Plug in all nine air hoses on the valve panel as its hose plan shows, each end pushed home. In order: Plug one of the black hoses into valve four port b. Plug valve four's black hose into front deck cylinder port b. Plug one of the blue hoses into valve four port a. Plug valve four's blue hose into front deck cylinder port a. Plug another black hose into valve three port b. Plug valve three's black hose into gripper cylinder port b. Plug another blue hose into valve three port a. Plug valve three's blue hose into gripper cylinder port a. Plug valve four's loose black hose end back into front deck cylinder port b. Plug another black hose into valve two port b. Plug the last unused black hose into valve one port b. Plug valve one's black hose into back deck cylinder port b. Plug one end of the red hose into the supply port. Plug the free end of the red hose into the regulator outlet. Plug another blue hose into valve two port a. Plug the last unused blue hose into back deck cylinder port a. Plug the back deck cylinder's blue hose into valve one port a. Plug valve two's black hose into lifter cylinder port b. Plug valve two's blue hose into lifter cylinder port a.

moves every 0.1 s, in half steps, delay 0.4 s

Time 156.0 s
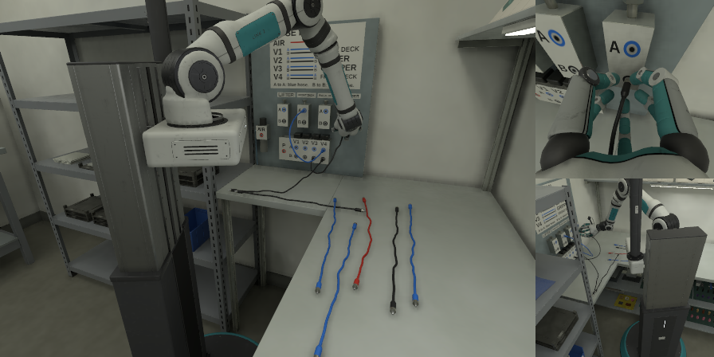C522 R584567567520529594556575465034t500475646i524492647m514520647r485521647l476492647e521467473

Rt500504500i495502500m497496500r503496500l505501500
Rt500504500i495502500m497495500r503496500l505501500
Rt500504501i495502500m497495500r503496500l505502500
Rt500504501m497495500r503496500l505502500
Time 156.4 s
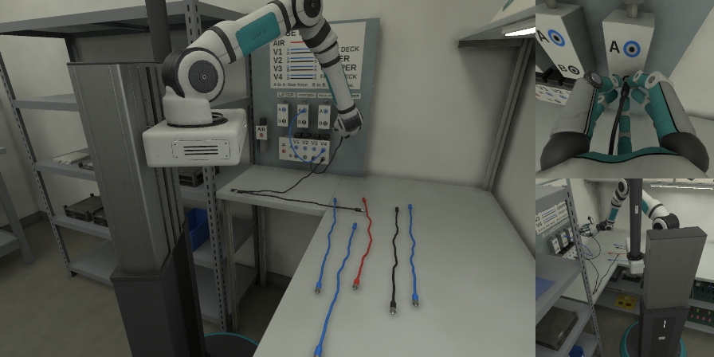C522 R584567567520529594556575465020t500482646i518494647m510514647r489515647l482495647e521467473

Rt500505500i500500499m500499499r504495500l506502500
Rt500506499i500500499r501499499l501500499
Rt500515490i478507485m486481484r513482485l521507485
Rt500525481i463512470m477468469r521470469l534511469
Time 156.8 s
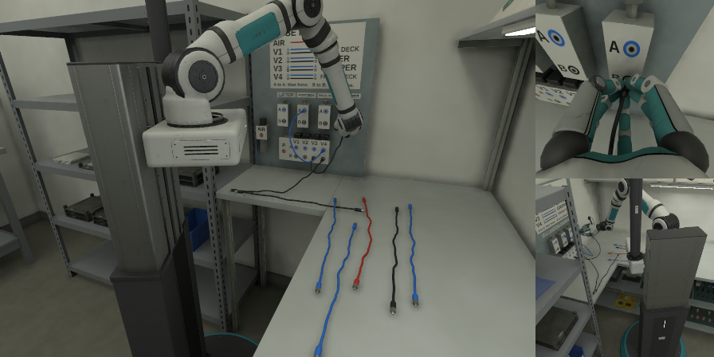C522 R584567567520529594556575465011t500486647i514495648m508511648r492511647l487496648e521467473

R500498497t500527479i462513467m475466465r522468466l536511467
R500498497t500529476i460514462m475465460r524467461l539512462
R500496500t500531473i458515457m473462454r526465456l541513457
R502496504t500534469i456516451m472460448r527463450l543513451
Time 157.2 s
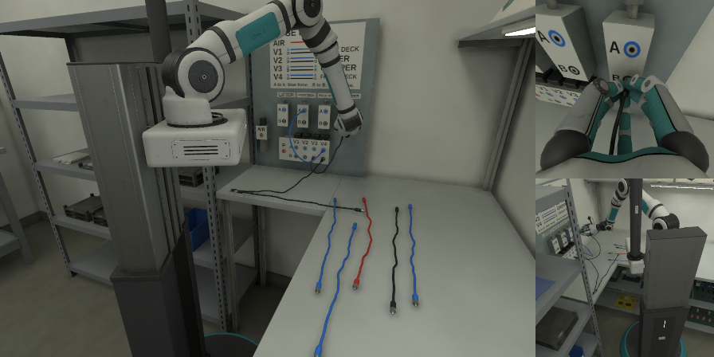C522 R584567567520529594556575465008t500489647i513496646m508510647r493510647l489497646e521467473

R504496508
R505496514t500533470
R507496518i456515451m473460448l543513451
hold
